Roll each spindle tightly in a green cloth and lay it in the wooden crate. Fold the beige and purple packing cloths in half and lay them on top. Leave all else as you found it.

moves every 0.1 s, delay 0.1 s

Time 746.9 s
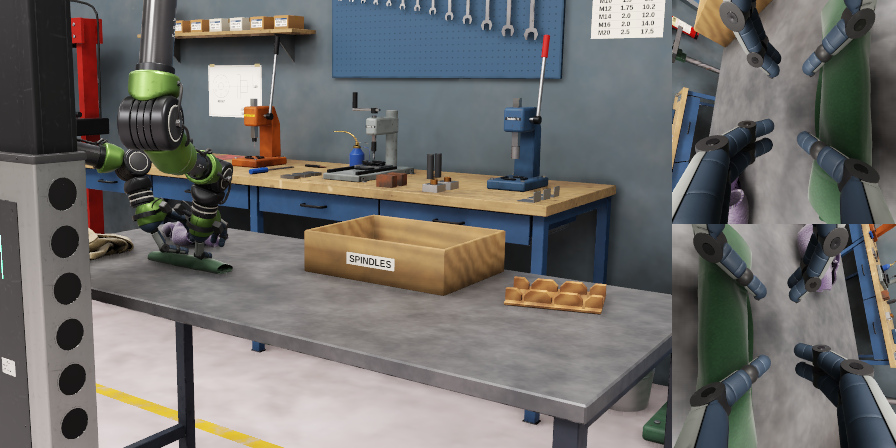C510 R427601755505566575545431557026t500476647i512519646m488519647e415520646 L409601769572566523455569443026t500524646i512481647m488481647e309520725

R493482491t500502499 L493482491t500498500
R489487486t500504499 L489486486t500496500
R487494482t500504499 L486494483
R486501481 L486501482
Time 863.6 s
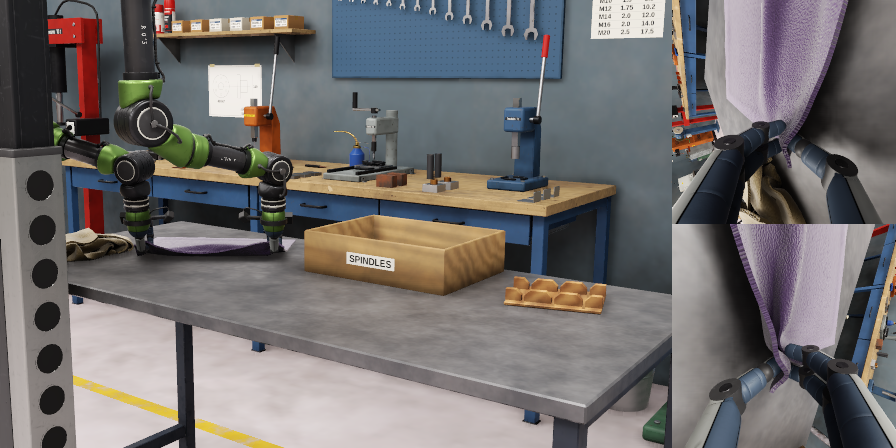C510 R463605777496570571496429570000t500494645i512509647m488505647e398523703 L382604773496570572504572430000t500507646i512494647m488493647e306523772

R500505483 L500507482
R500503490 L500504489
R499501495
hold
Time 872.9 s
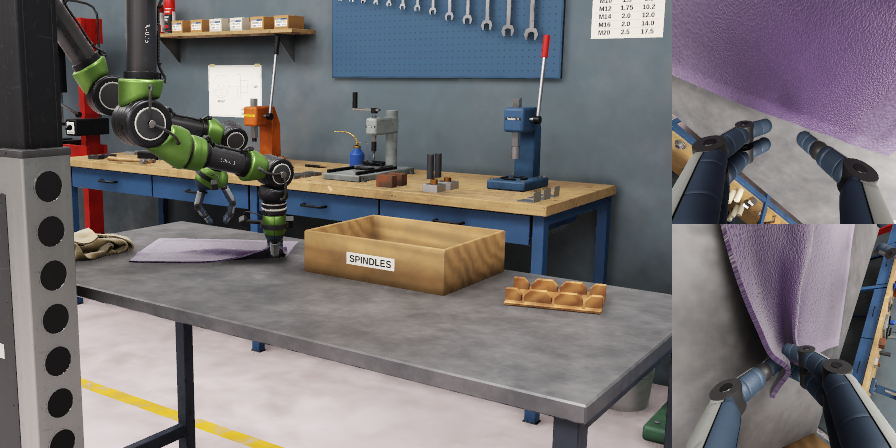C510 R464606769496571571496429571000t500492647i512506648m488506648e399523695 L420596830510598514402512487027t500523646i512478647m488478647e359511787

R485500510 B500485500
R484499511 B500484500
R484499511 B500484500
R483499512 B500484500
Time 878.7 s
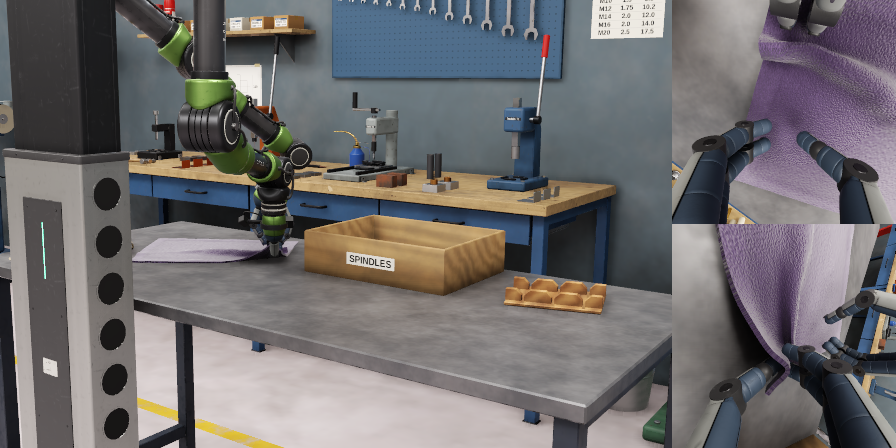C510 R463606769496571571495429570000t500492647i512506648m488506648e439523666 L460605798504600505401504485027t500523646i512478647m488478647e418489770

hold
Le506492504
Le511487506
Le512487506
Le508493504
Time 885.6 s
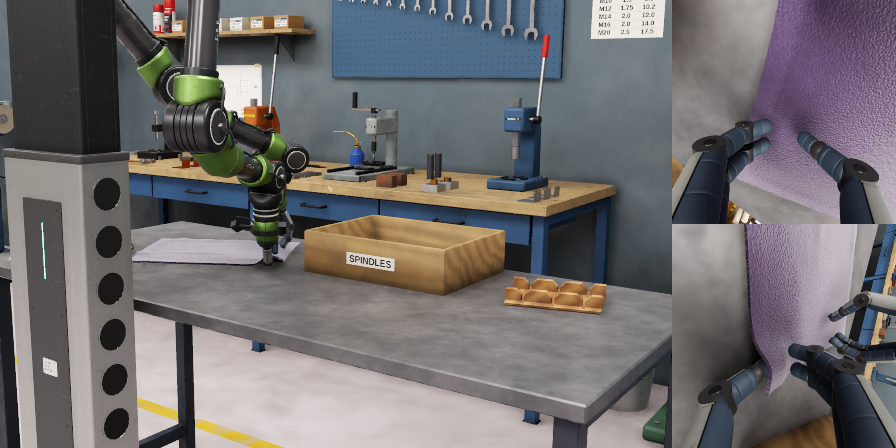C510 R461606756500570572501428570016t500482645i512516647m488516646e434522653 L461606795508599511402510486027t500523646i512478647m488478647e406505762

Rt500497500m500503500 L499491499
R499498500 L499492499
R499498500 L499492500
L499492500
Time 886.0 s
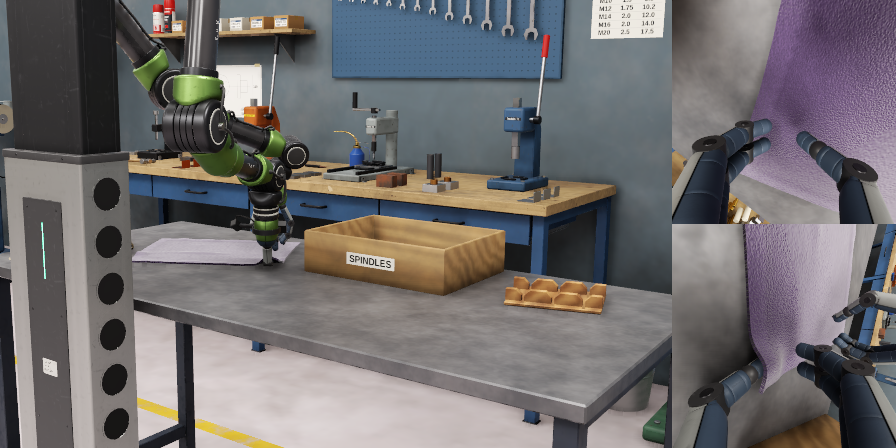C510 R461606756500569572501428569026t500478645i512521647m488521647e434522653 L461604794509599511402510486026t500522646i512478647m488478647e403507760

R499498500 L499494500
hold
hold
hold
R499499494 L495497502500501500500
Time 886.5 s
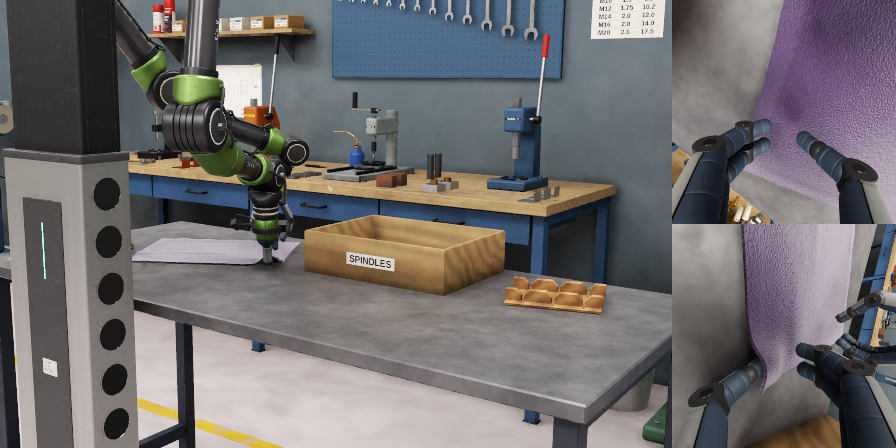C510 R461605756500569572501428569026t500478645i512521647m488521647e434522653 L461602794509599511402510486026t500522646i512478647m488478647e402508760

R499499488 L490495506500502500500
R498497480 L482492510500504500500
R497495476499501500500 L476490514501505500500
R495487479496505500500 L470490517501506500500
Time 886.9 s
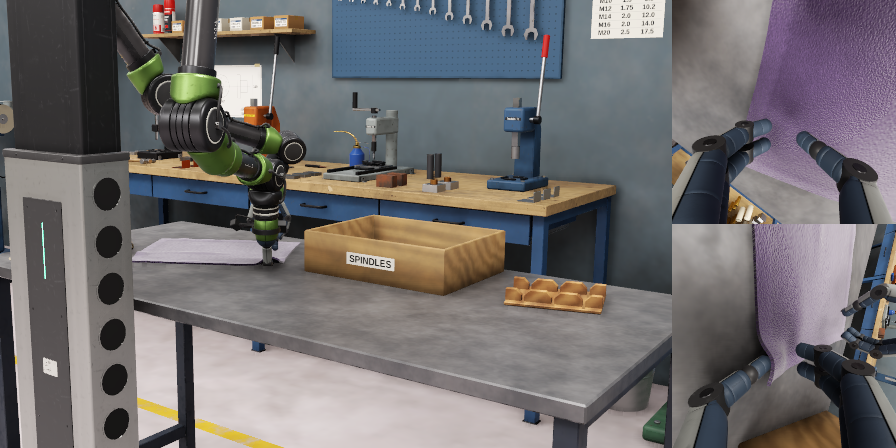C510 R461605753500570572501428570026t500478645i512521647m488521647e433522651 L458600797509599511401510488026t500522646i512478647m488478647e399510760

R494479486491509500500 L467491520501506501500
R492472494487513501500 L466492521501505501500
R492471498486514501500 L467493521501505501500
R494478500490510501500 L476495516
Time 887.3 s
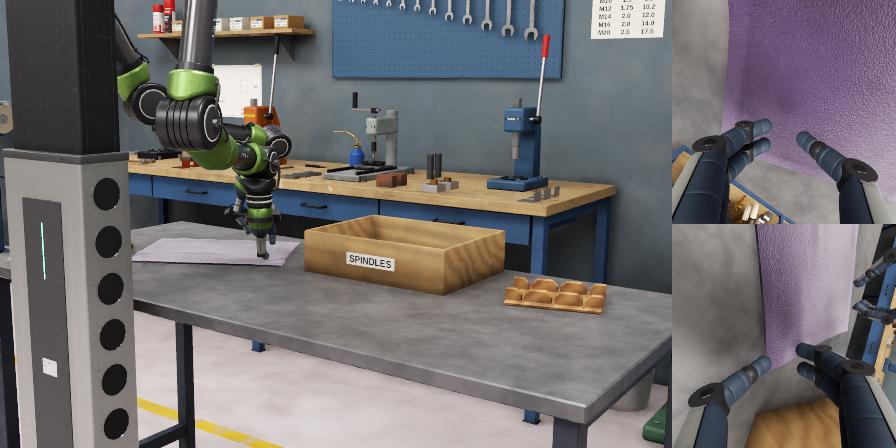C510 R460599748507576564509435576026t500478645i512521647m488521647e432520646 L448597803509599511401509495026t500522646i512478647m488478647e389515758

R496488500
R498495500498502500500
hold
hold
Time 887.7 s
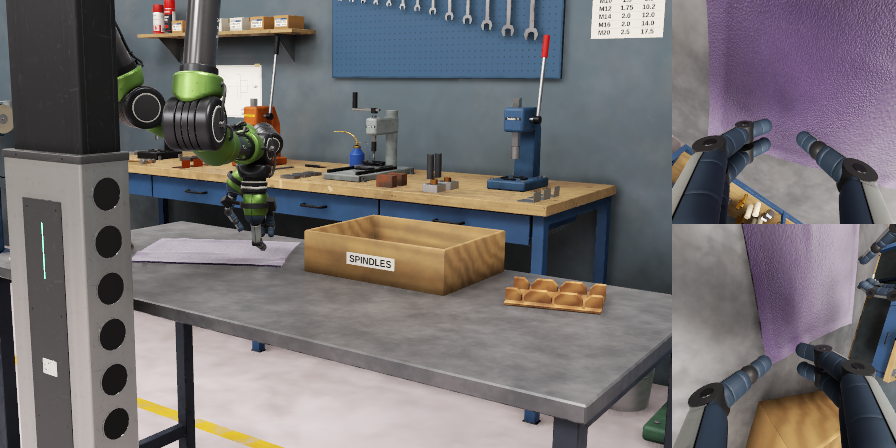C510 R459595748511580558514441579026t500478645i512521647m488521647e435521647 L444597806509599511400509497026t500522646i512478647m488478647e384517758

R499500499
R496498501499503501500t500491500i500509500m500509500 L496499501500501500500t500507500i500493500m500493500
R491495503496508503500t500488500i500512500m500512500 L492499504t500512500i500489500m500489500
R486493505495514505500 L488499507500502500500
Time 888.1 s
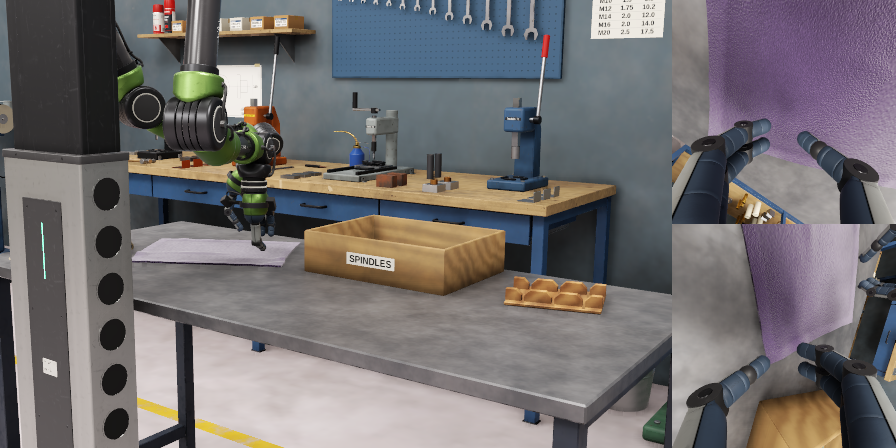C510 R458594748511581558516441579034t500474645i512525647m488525647e435521647 L443597806509599511400509498032t500525646i512476647m488476647e384517758

R483494507494517507500 L488499507500502500500t500506499
R481497508495519507500 L489499507499502501500
R480499509495519507500 L490499506499502501500
R479500508495520508500 L490499505i500499500
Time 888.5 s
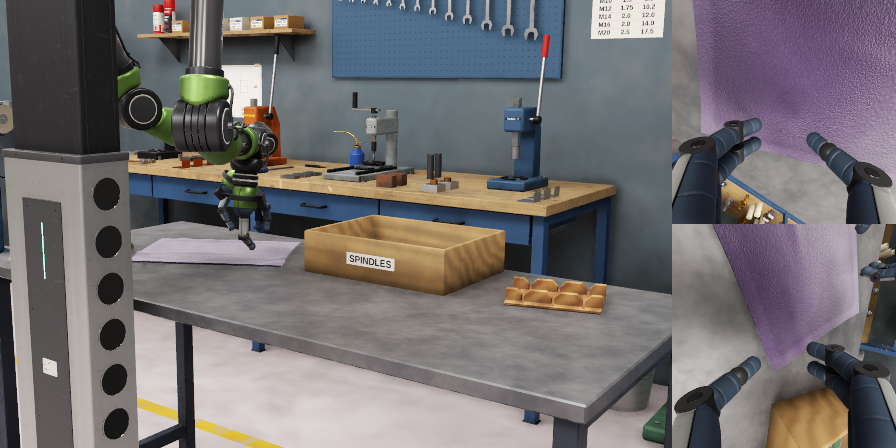C510 R454593750515585551532447579050t500466645i512533647m488533647e438522651 L440596808509599511400509500048t500534646i512468647m488468647e382518758

R479500509495519508500 L490499505500502501500
R479500509495519508500 L490499505
R480500509495519508500 L491499505500502500500
R480500509495520508500 L491500505500502500500
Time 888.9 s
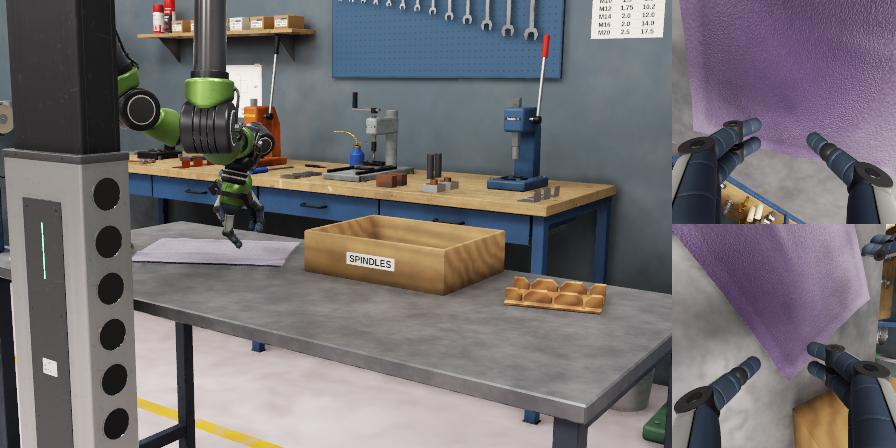C510 R447593753518589541555456571050t500466645i512533647m488533647e440523656 L437596811508599510400507502049t500534645i512467647m488468647e381518758

R480500509495520508500 L491500505
R479499509496519507500 L491500505500502501500
R480499509496519507500 L491499505500502501500
R480500508496519508500 L491499505499502501500
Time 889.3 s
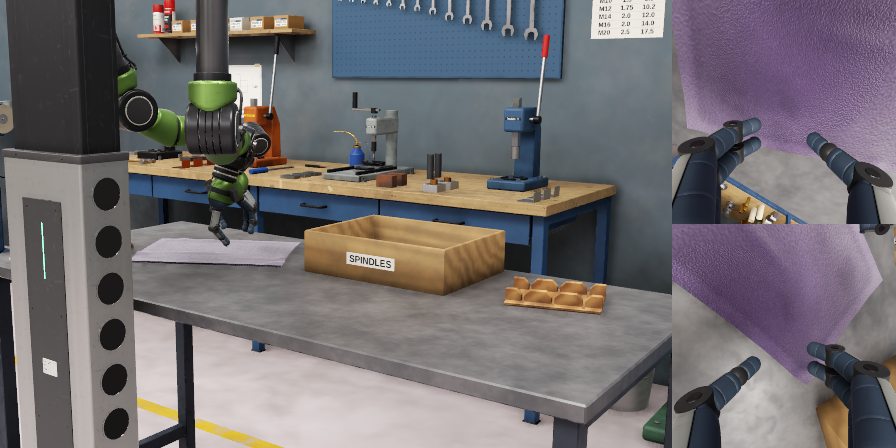C510 R441593756519593532573465558050t500466645i512533647m488533647e441524662 L434597812508599509400507504049t500534645i512467647m488468647e379519758

R480500509495519508500 L491499505500502501500
R480500509495519508500 L491500505500502500500
R480500509495519508500 L491500505500502500500
R480500509496519508500 L491499506499502500500
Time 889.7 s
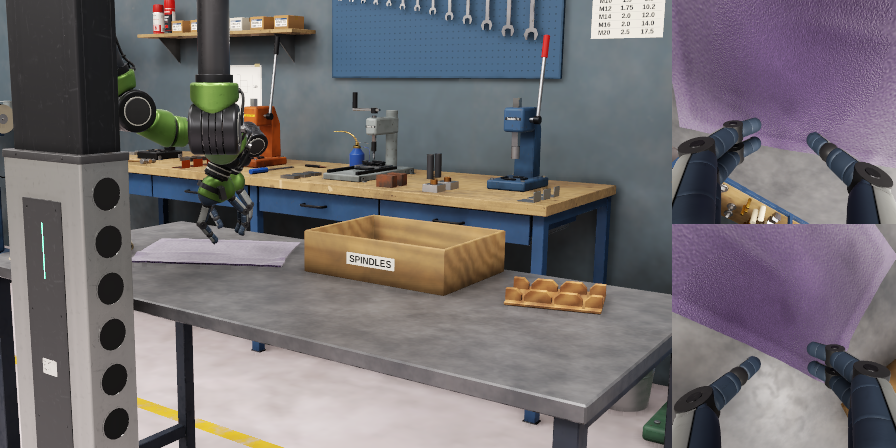C510 R434593759517596523587474543050t500466645i512533647m488533647e441524667 L431597814507599509400506506049t500534645i512467647m488468647e378519758

R481500509496520508500 L491499506499502501500
R481499509496520507500 L491499505500502501500
R481500508495520507500 L491499505500502501500
R480500508495519508500 L491499505
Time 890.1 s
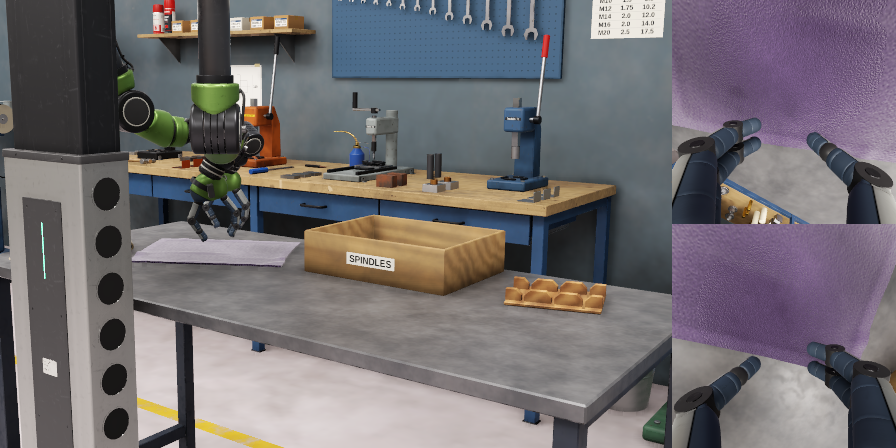C510 R428594762513598514596484523050t500466645i512533647m488533647e441525672 L429596816507599508401506508049t500534645i512467647m488468647e377519758

R480500508495519508500 L491500505500502501500
R481500508496518508500 L491500504
R483500508496518507500 L492500504500502501500
R486500507497515506500 L493499504
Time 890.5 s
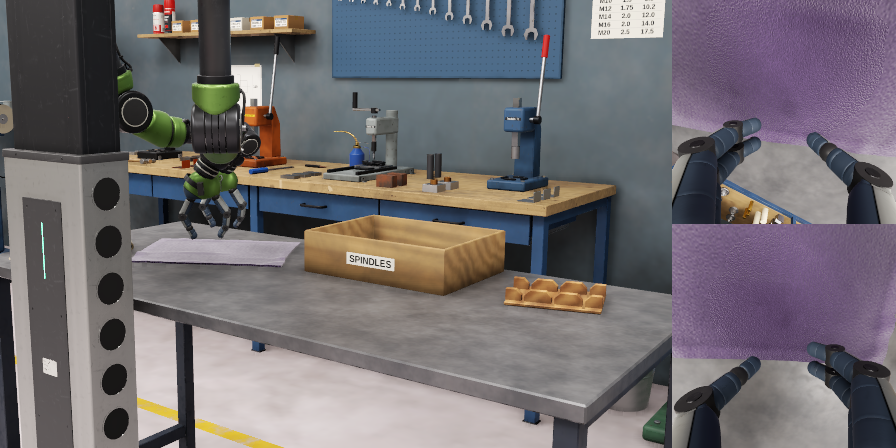C510 R422594764508599507600492505050t500466645i512533647m488533647e441525675 L426597818506600507401505510049t500534645i512467647m488468647e376520758

R488499505497512505500 L494499503
R492500503498508503500 L496499502500501500500
L497499500
hold
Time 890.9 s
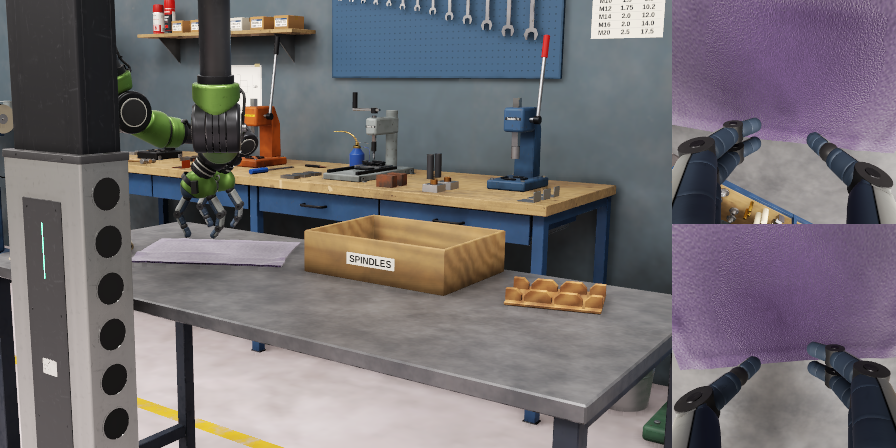C510 R418594766503600503599498489050t500466645i512533647m488533647e441525678 L424597819506600507401505512049t500534645i512467647m488468647e375520758

R499499499
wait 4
R500500499
hold
hold
R501502499 L501501499499500500500
R502504499 L501503499
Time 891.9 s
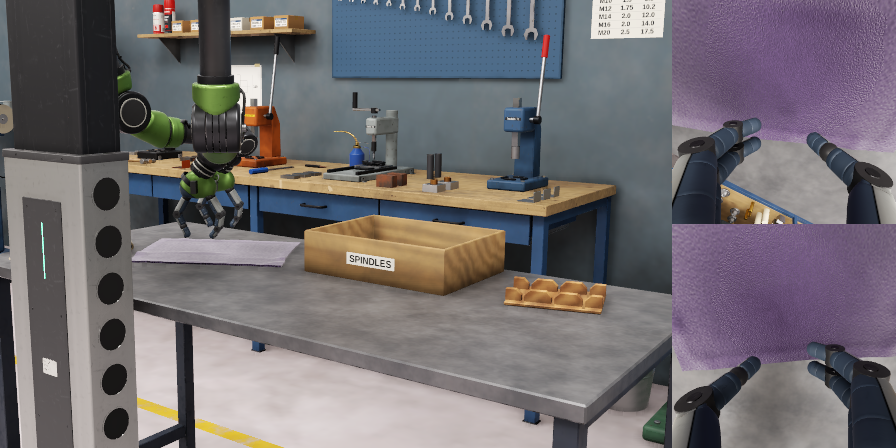C510 R418594766502600503599498489050t500466645i512533647m488533647e441525678 L424596819506600507401505512049t500534645i512467647m488468647e375520758

R503508499 L503506499498500501500
R503510499499501500500 L503508499498500501500
R504513499 L504509499498500501500
R505514499 L505510500497501501500
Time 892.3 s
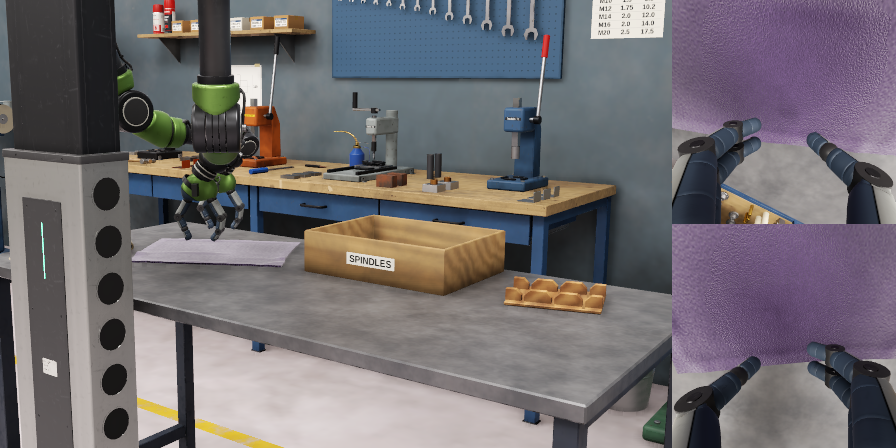C510 R418596766502600502599498488050t500466645i512533647m488533647e441525678 L425598819505600505401504512049t500534645i512467647m488468647e376519759

R506516498499500500500 L506511500497501501500
R506516498499500500500 L506512500497501501500
R505517498 L505513500497500501500
R504516499499501500500 L504513499498500501500
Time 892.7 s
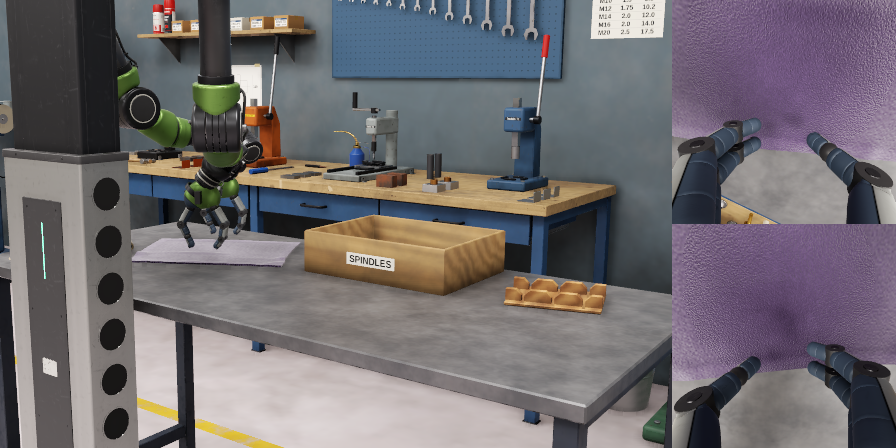C510 R420601766502600501599498488050t500466645i512533647m488533647e441524680 L426602819504600502401503513049t500534645i512467647m488468647e380518763

R502516499 L502513499
R501514499 L501513499
R500511499500500500500 L500511499
R499509499 L500508499
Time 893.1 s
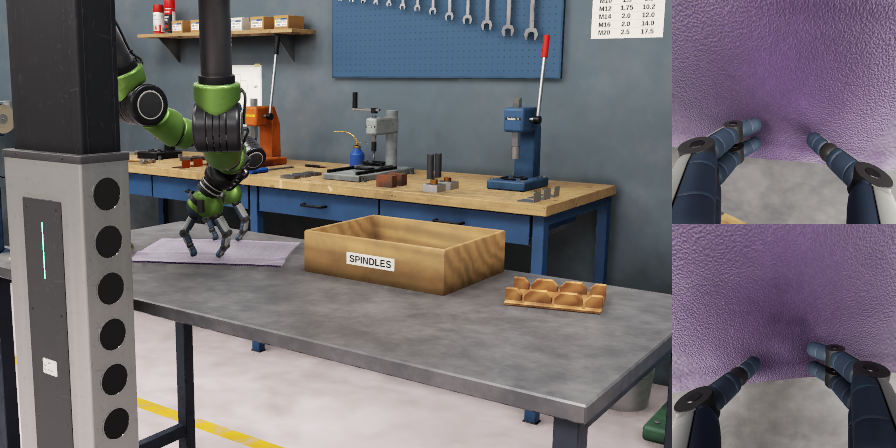C510 R421607766502600500599498487050t500466645i512533647m488533647e441524681 L428607819503600500401503512049t500534645i512467647m488468647e383516765

L499505499
hold
hold
Lt500501501m500499500
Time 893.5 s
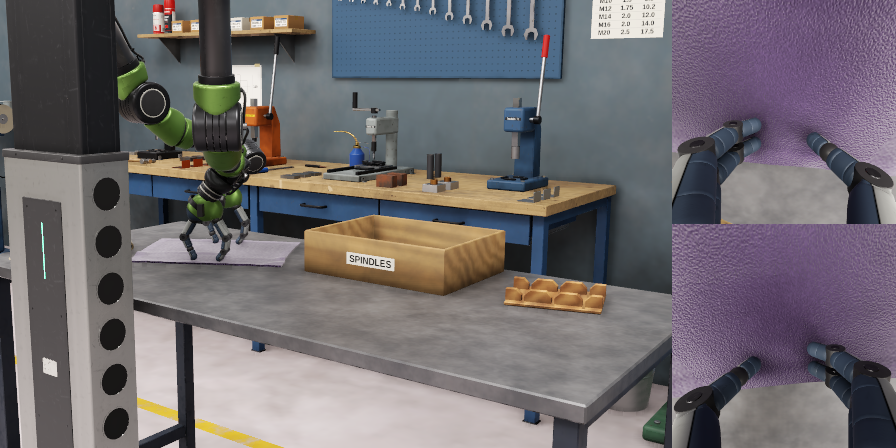C510 R421608766502600500599498487050t500466645i512533647m488533647e441524682 L428608819503600500401503512049t500534645i512467647m488468647e385515766

hold
Rt500500501 Lm500499499
Rt500504501i500495500m500495500 Lt500495500i500505500m500506500
Lm500505500
Rt500505500i500495500 Lt500495500i500505500
Rt500506500i500495500m500495500 Lt500495500i500505500m500505500
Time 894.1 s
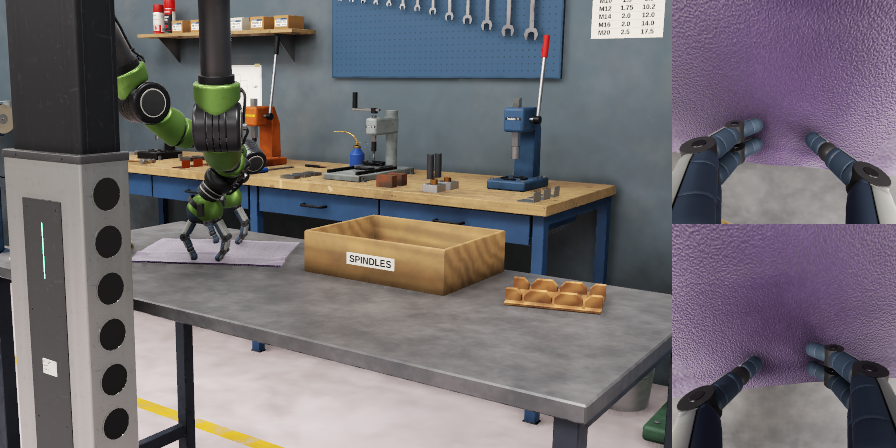C510 R421608766502600500599498487046t500468646i512531647m488531647e441524682 L428608819502600500401502512044t500531645i512470647m488470647e385515766

Rt500506500i500495500m500495500 Lt500495500i500505500m500505500
Rt500505500i500495500m500495500 Lt500495500i500505500m500505500
Rt500505500i500495500m500495500 Lt500495500i500505500m500505500
Rt500505500i500495500m500495500 Lt500495500i500505500m500505500
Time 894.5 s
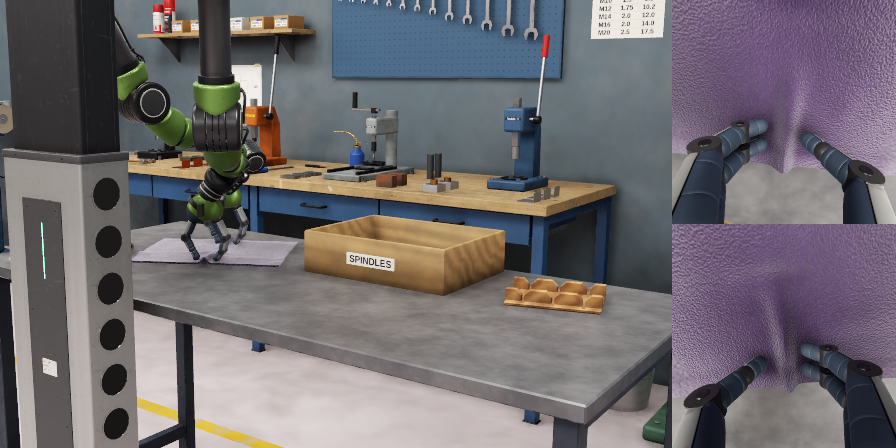C510 R421608766502600500599498487035t500474646i512526647m488526646e441524682 L428608820502600500401502512034t500526645i512475647m488475647e385515766

Rt500505500i500495500m500495500 Lt500496500i500505500m500505500
Rt500505500i500495500m500495500 Lt500496500i500505500m500505500
Rt500505500i500495500m500495500 Lt500496500i500505500m500505500
Rt500505500i500495500m500496500 Lt500496500i500505500m500505500
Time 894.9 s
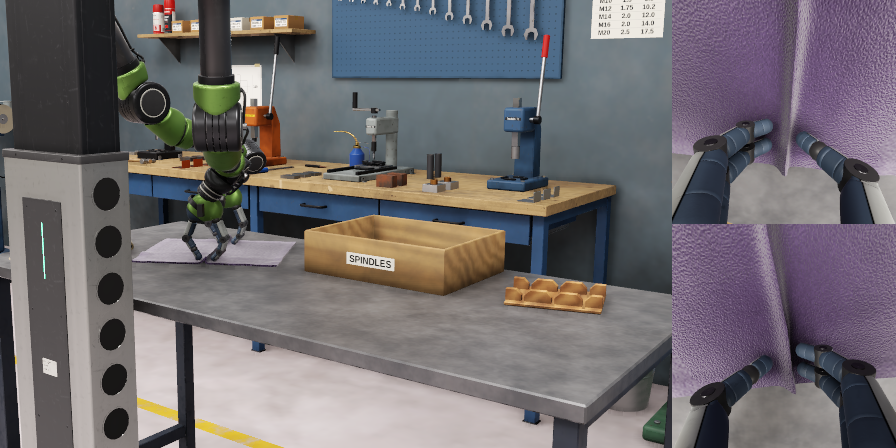C510 R421608766502600500599498487024t500479645i512521646m488521646e441524682 L428608820503600500401502512024t500521645i512480647m488481647e385515766

Rt500505500i500495500m500496500 Lt500496501i500505500m500505500
Rt500505500i500495500m500496500 Lt500496501i500505500m500505500
Rt500505500i500495500m500496500 Lt500496500i500505500m500505500
Rt500505500i500496500m500496500 Lt500495500i500505500m500505500
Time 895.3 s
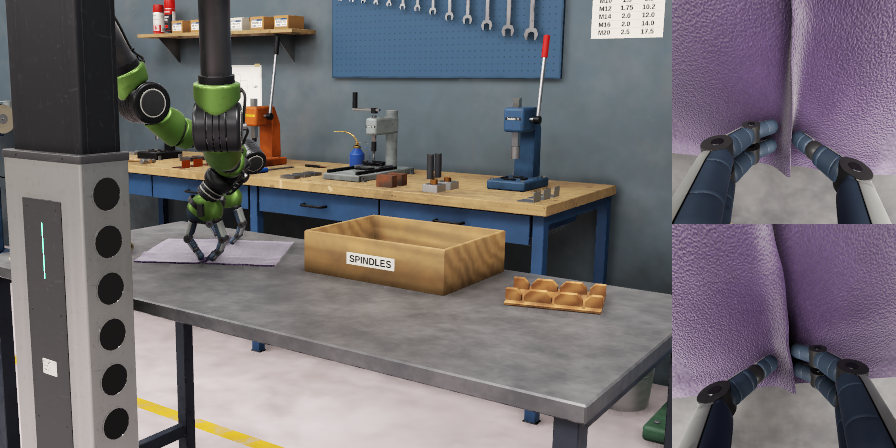C510 R421608766502600500599498487013t500485645i512515646m488516646e441524682 L428608820503600500401503512013t500517645i512485647m488486647e385515766

Rt500505500i500495500m500496500 Lt500495500i500505500m500505500
Rt500505500m500496500 Li500505500m500505500
Rt500505500i500495500m500496500 Lt500495500i500506500m500506500
Rt500501500i500495500m500496500 Lt500500499i500506500m500507500
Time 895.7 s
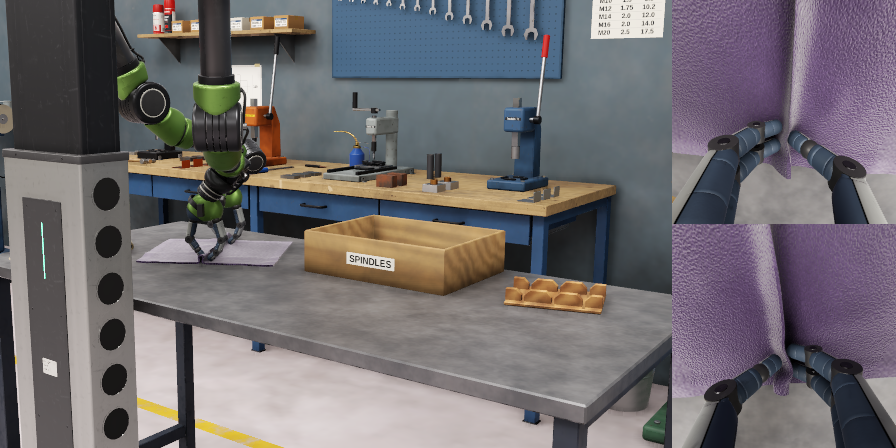C510 R421608766502600500599498487005t500489646i512512647m488512647e441524682 L428608820503600500401503512005t500512646i512490647m488490648e385515766

Ri500497500m500495500 Li500507499m500507499
Ri500499499m500495500 Li500508499m500503499
Rm500494500 Lt500499500i500506499m500503499
Rm500494499 Lt500491497i500507496m500508496
Rt500506497i500496498m500496498 Lt500484493i500512493m500514493
Rt500514494i500490497m500491496 Lt500479490i500516491m500518491
Rt500520490i500484494m500486493
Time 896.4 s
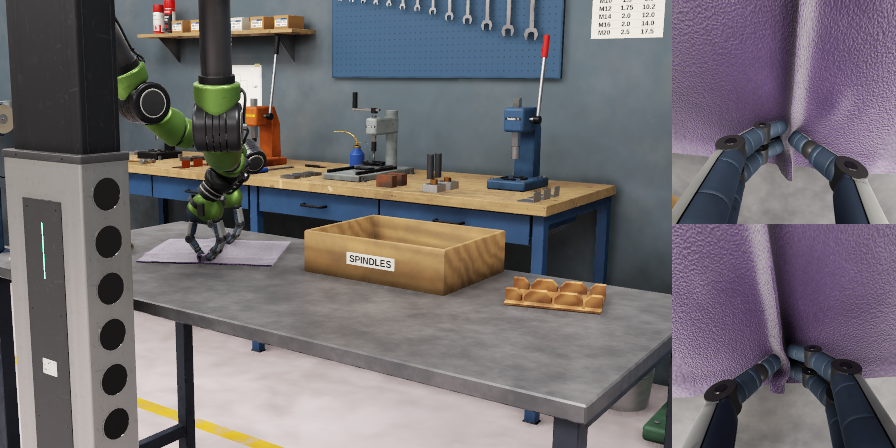C510 R421608766502600500599498487004t500488646i512511647m488509647e441524682 L428608819503600500401503512001t500513645i512495647m488494647e385515766

Rt500522489i500483493m500484492
hold
R500502498i500485493
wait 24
R500497498 L499497499499500500500
R500492498500500499500 L498492498499500499500
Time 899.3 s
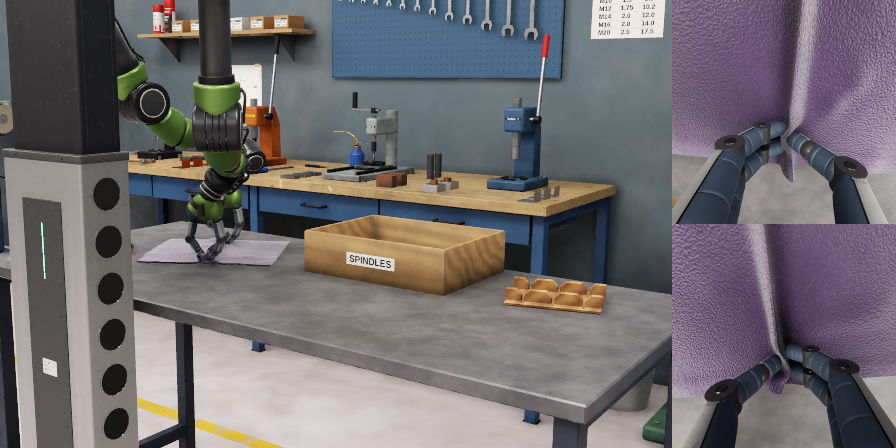C510 R421608766502600500599498487002t500490645i512509646m488509646e441524682 L428608820503600500401503512000t500511644i512495646m488495646e385515766

R500484498500499498500 L498484499
R500477499500499497500 L498477499500499497500
R503473499500497495500 L498472499500497495500
R507472498499495492500 L498472498500495493500
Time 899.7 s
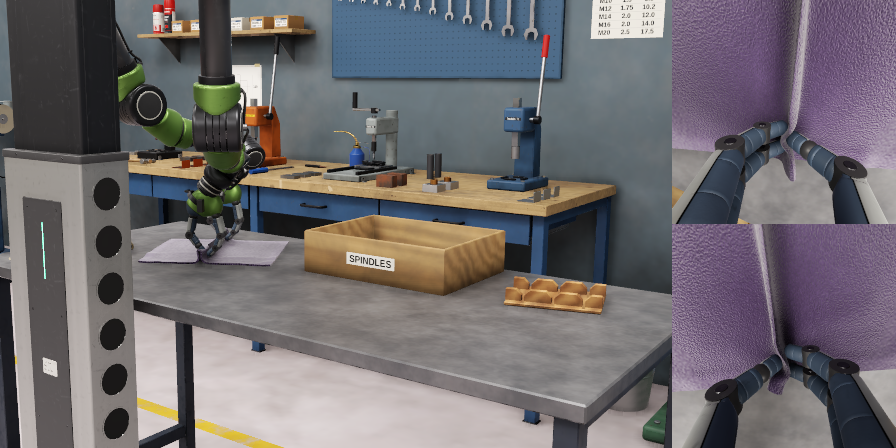C510 R422605766504600500599496488001t500490645i512509646m488509646e441524681 L428605820504600499401504512000t500511644i512495646m488495646e382516765

R511474497499493490500 L497474497500492491500
R513475498499491489500 L497476497500491489500
R515477498500490489500 L497476498500490488500
R515477498500490488500 L497477498500490488500
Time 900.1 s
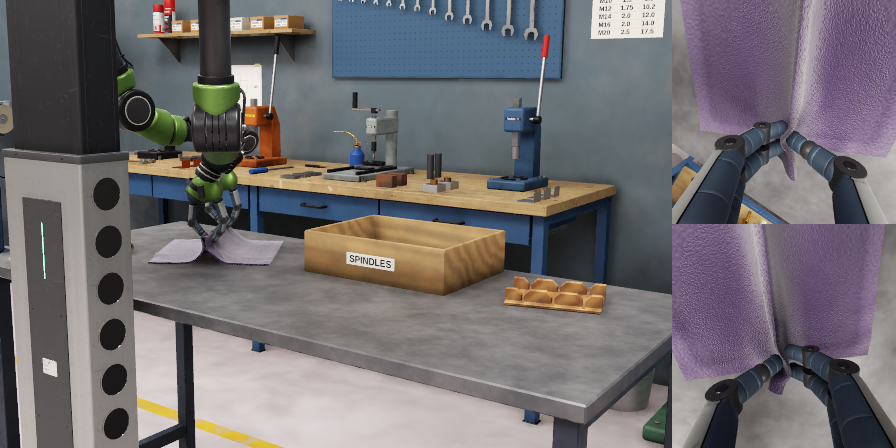C510 R425596766513599500599487495001t500490645i512509646m488509647e441524680 L427596819513599500401513505000t500511644i512495646m488495646e375519760

R516478498500490488500 L497477498499490489500
R516478498500490488500 L497477497500490489500
R518479499500489489500 L498478497500490489500
R519479500501489490500 L499479497501489490500
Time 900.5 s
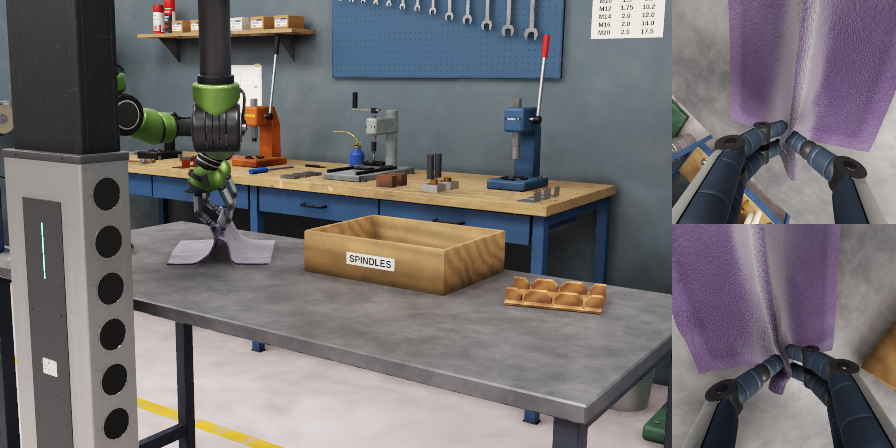C510 R430589765526597502596474506001t500491645i512509646m488509647e441524679 L427588819526597502404526494000t500511644i512495646m488495646e369522756

R521479501502488490500 L500480497502488490500
R522479502502488491500 L500480497502488491500
R523479503502488491500 L500480497503488491500
R522480503502488491500 L500480496502488491500
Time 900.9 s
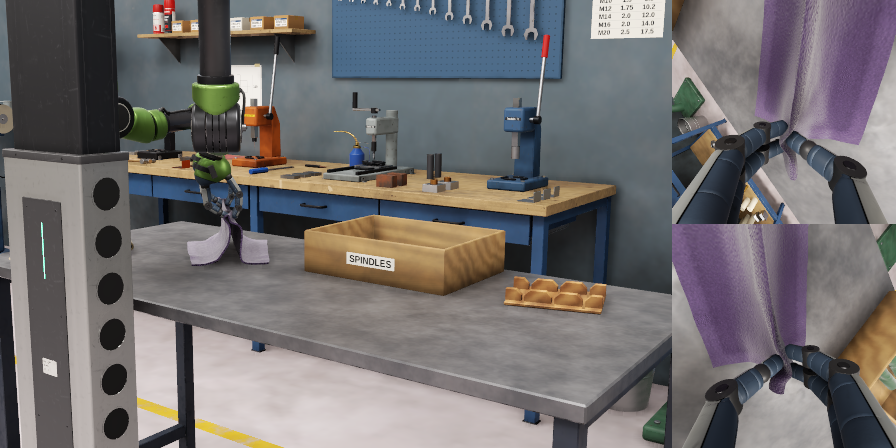C510 R437582766535593508591464518001t500491645i512509646m488509647e441525678 L427582818536593508409537482000t500510644i512495646m488495646e365523752

R522480503503488491500 L501480497503488491500
R522480503503488490500 L501480497502487491500
R523480503503488490500 L502480497502487491500
R523481503502488491500 L503481496502488491500
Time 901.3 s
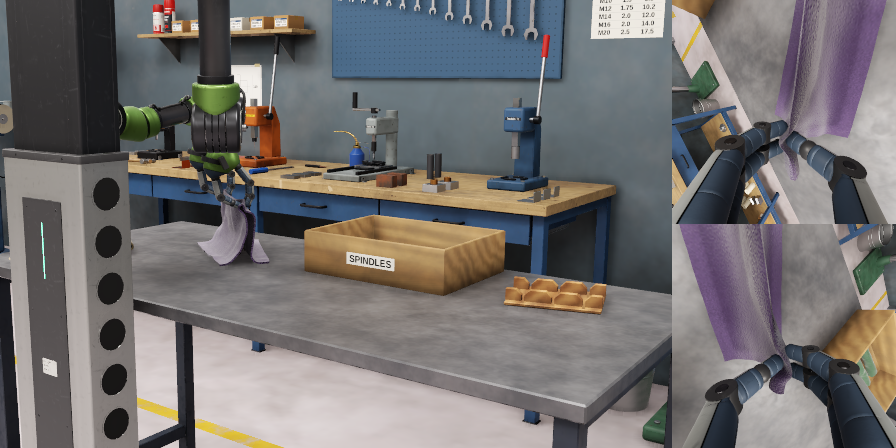C510 R445575768543589516584454529001t500491645i512509646m488509647e441525678 L427575818544589516416546472000t500510644i512495646m488495646e361524749

R524480505503488492500 L504480497503488492500
R526480506503488493500 L506479497504489493500
R527479507504488493500 L507479497504488494500
R528479508504489493500 L509479497504489494500
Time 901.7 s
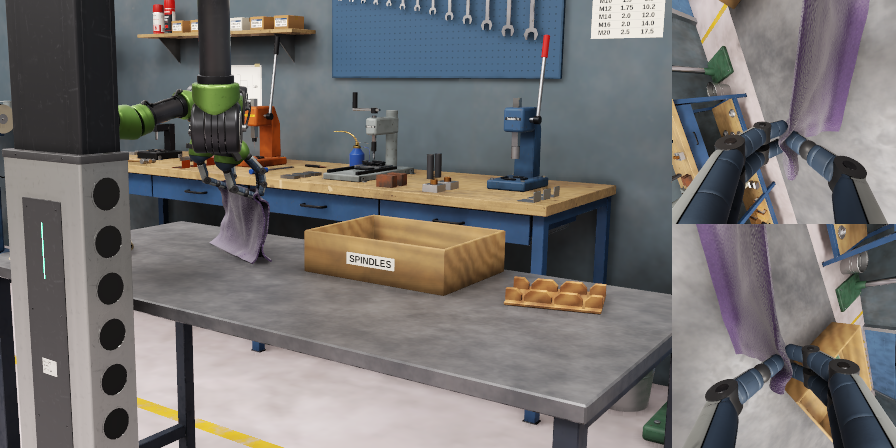C510 R451570769548585524576447537001t500491645i512509646m488509647e441525677 L428570817548584524424554463000t500510644i512496646m488495647e358524745

R528479508504489493500 L510479497504489494500
R528479509504489494500 L510479497504489494500
R528480509504489494500 L510479497504489494500
R528480509504489494500 L510480498504488494500
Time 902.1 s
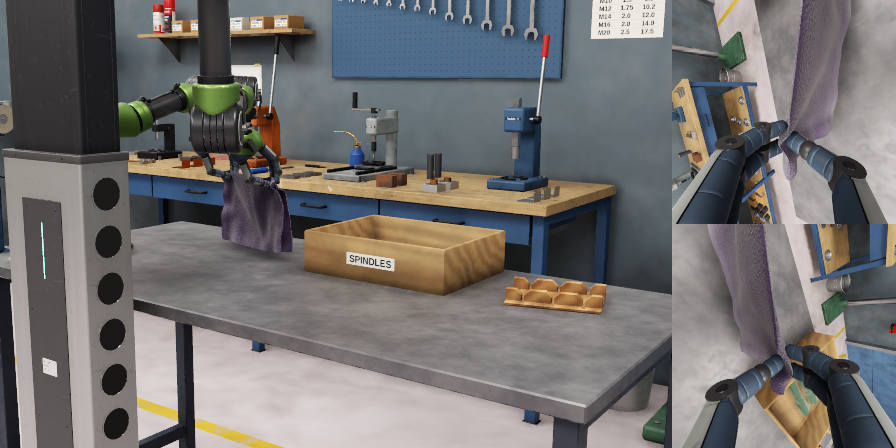C510 R461563772550580534567440544001t500491645i512509646m488509647e441525677 L431563817550580534433560456000t500510644i512496646m488495647e357524744

R527480510504489494500t500519490 L511480499504489494500
R527479510504489494500 L512480499504489494500
R527478511504490494500 L513479500504491495500
R527478512504492495500 L515478501504492495500
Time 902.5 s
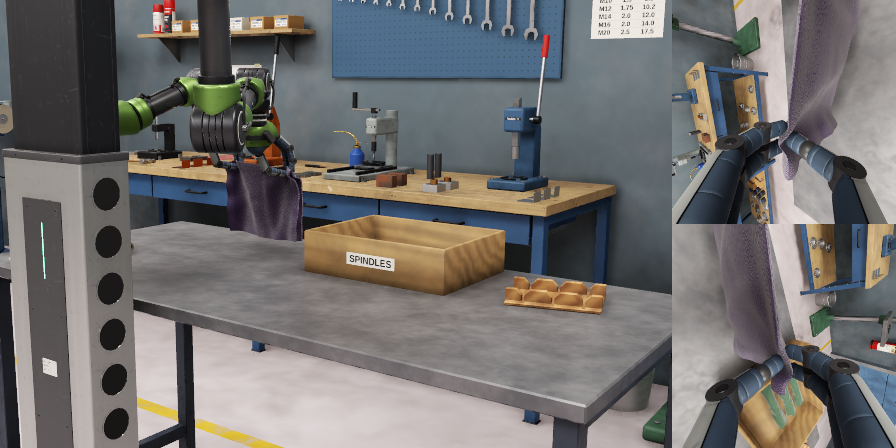C510 R470556776550575544557434549001t500491645i512509646m488509647e442525678 L435556817550575544443566451000t500510644i512496646m488495647e357525743

R526478513504493496500 L516478502504493496500
R526479513504493496500 L516478503503493496500
R526479513504493496500 L516478503503493497500
R526479513504493496500 L516478504503493497500
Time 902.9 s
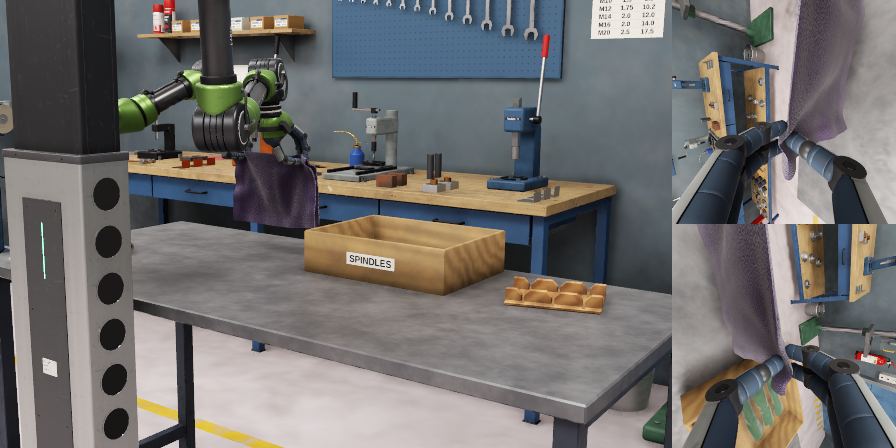C510 R480549781548570552548429551001t500491645i512509646m488509647e443524681 L440549818549570552452572449000t500510644i512496646m488495647e359524744

R524480512503494496500 L516480503504493497500
R522482511503494497500 L514482503504494497500
R517485509503495497500 L511485502503495497500
R513488506502496498500 L508488501502496498500
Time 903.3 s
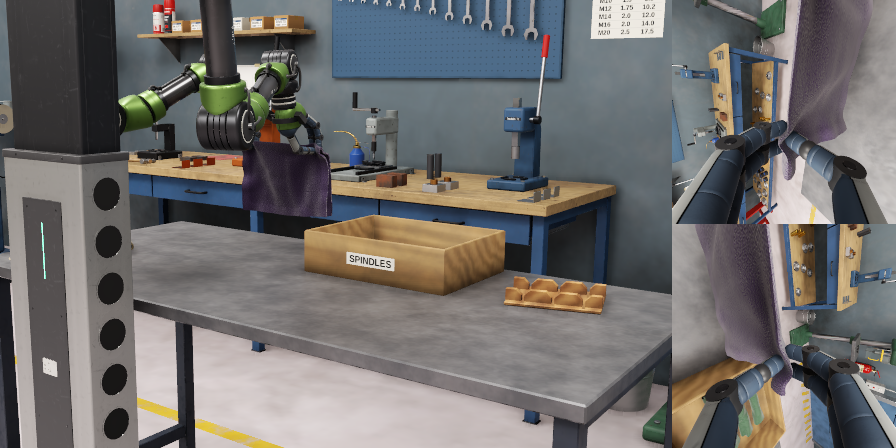C510 R488542786547566559541425552001t500491645i512509646m488509647e445524685 L446542819547566559459575448000t500510644i512496646m488495647e363524747

R508492503 L505492501
hold
hold
hold
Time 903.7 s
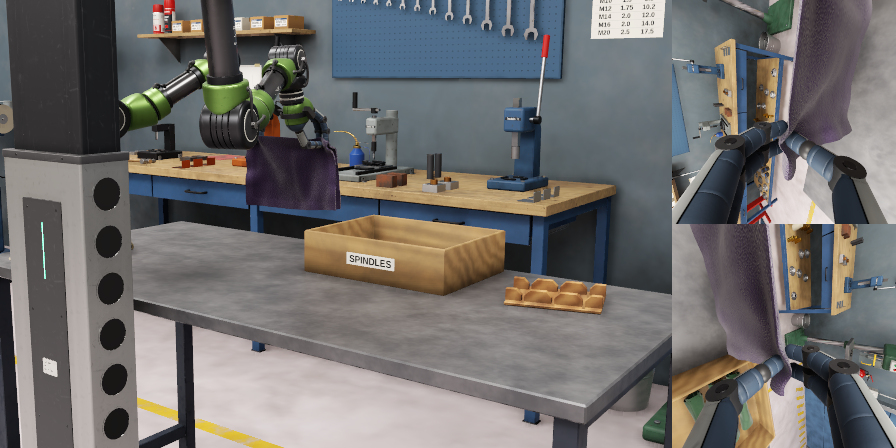C510 R492539788546564561538423552001t500491645i512509646m488509647e446523687 L448539820546564561462577448000t500510644i512496646m488495647e365523748

hold
hold
hold
hold
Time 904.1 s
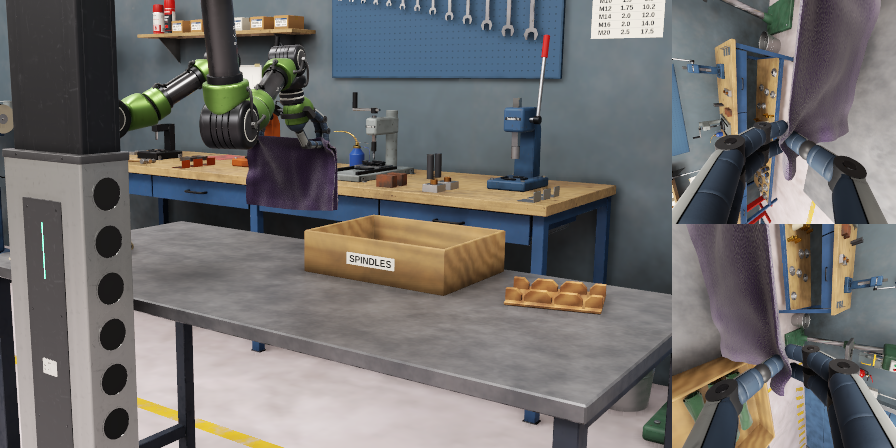C510 R492539788546564561538423552001t500491645i512509646m488509647e446523687 L448539820546564561462577448000t500510644i512496646m488495647e365523748

hold
hold
hold
hold
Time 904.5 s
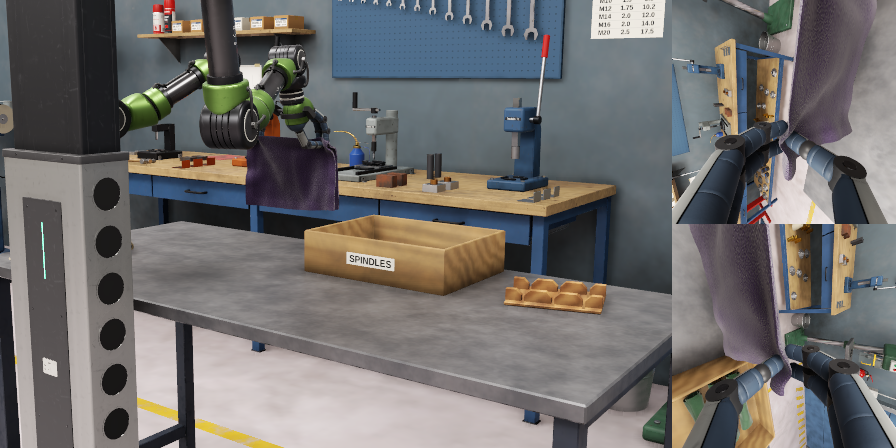C510 R492539788546564561538423552001t500491645i512509646m488509647e446523687 L448539820546564561462577448000t500510644i512496646m488495647e365523748

hold
hold
hold
hold
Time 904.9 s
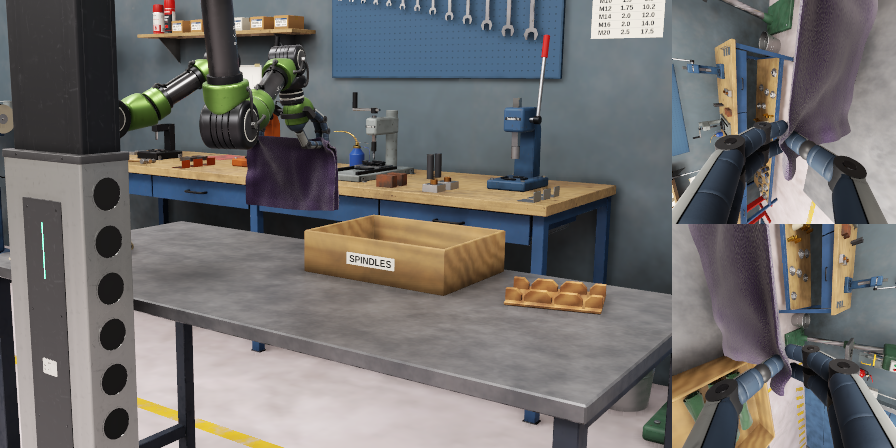C510 R492539788546564561538423552001t500491645i512509646m488509647e446523687 L448539820546564561462577448000t500510644i512496646m488495647e365523748

hold
hold
hold
B500496500
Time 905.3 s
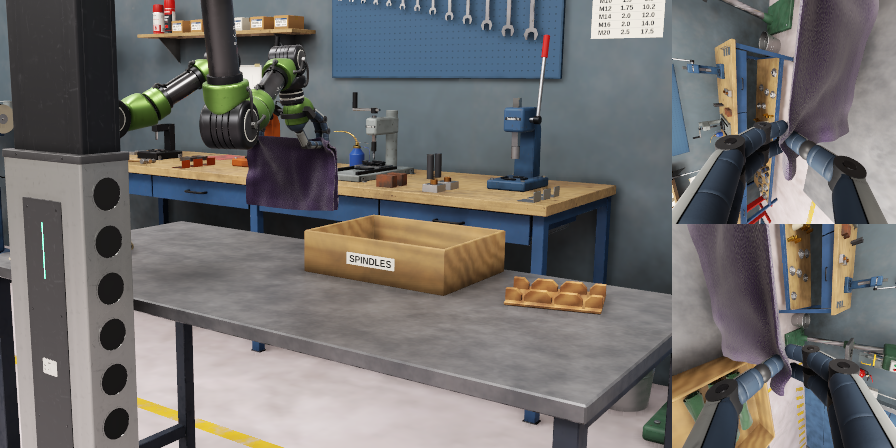C510 R492539788546564561538423552001t500491645i512509646m488509647e446523687 L448539820546564561462577448000t500510644i512496646m488495647e365523748

B500488500
B500478500
B500468500
B500459500
